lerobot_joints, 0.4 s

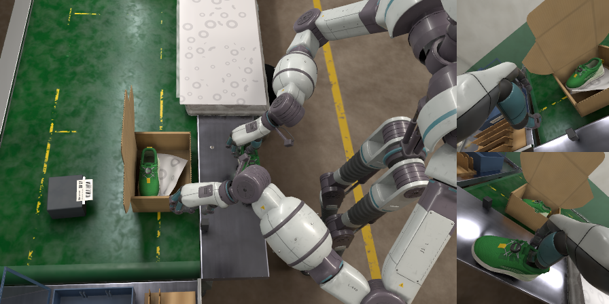R joints 35 37 -64 125 7 -88 68, 484 -39 107, 1 0 -100, 100 2 1, 1, tips 22 49 151, 30 69 153, 6 72 154. L joints 36 45 -39 117 20 -73 48, 667 220 223, 18 1 -98, -98 0 -18, 44, tips 19 -14 150, 21 -102 151, 9 -54 93. Torso joints 566. Base. Camera 692 777 1480, -10 -51 -85, -100 5 8
{"right_j1.pos": 35.3, "right_j2.pos": 36.8, "right_j3.pos": -63.9, "right_j4.pos": 125.5, "right_j5.pos": 6.6, "right_j6.pos": -87.6, "right_j7.pos": 67.9, "right_grip.pos": 1, "right_thumb_x.pos": 22.2, "right_thumb_y.pos": 48.9, "right_thumb_z.pos": 151.2, "right_index_x.pos": 30.3, "right_index_y.pos": 69.3, "right_index_z.pos": 152.8, "right_middle_x.pos": 5.7, "right_middle_y.pos": 71.7, "right_middle_z.pos": 153.5, "left_j1.pos": 36.3, "left_j2.pos": 45.3, "left_j3.pos": -38.5, "left_j4.pos": 116.5, "left_j5.pos": 20.1, "left_j6.pos": -73.0, "left_j7.pos": 47.7, "left_grip.pos": 37, "left_thumb_x.pos": 19.3, "left_thumb_y.pos": -13.9, "left_thumb_z.pos": 149.8, "left_index_x.pos": 21.5, "left_index_y.pos": -102.4, "left_index_z.pos": 151.5, "left_middle_x.pos": 8.8, "left_middle_y.pos": -54.5, "left_middle_z.pos": 92.9, "t1.pos": 566.3, "forward.pos": 0.0, "left.pos": 0.0, "turn_left.pos": 0.0}

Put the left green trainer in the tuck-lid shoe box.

{"right_j1.pos": 36.2, "right_j2.pos": 36.9, "right_j3.pos": -64.1, "right_j4.pos": 126.0, "right_j5.pos": 7.4, "right_j6.pos": -88.4, "right_j7.pos": 68.2, "right_grip.pos": 0, "right_thumb_x.pos": 24.7, "right_thumb_y.pos": 70.1, "right_thumb_z.pos": 142.1, "right_index_x.pos": 29.5, "right_index_y.pos": 55.9, "right_index_z.pos": 146.9, "right_middle_x.pos": 6.6, "right_middle_y.pos": 65.2, "right_middle_z.pos": 150.0, "left_j1.pos": 36.3, "left_j2.pos": 45.4, "left_j3.pos": -38.5, "left_j4.pos": 116.5, "left_j5.pos": 20.1, "left_j6.pos": -73.0, "left_j7.pos": 47.7, "left_grip.pos": 37, "left_thumb_x.pos": 19.9, "left_thumb_y.pos": -13.9, "left_thumb_z.pos": 149.8, "left_index_x.pos": 21.6, "left_index_y.pos": -102.4, "left_index_z.pos": 151.2, "left_middle_x.pos": 8.8, "left_middle_y.pos": -54.7, "left_middle_z.pos": 92.1, "t1.pos": 566.3, "forward.pos": -0.1, "left.pos": 0.0, "turn_left.pos": 0.0}
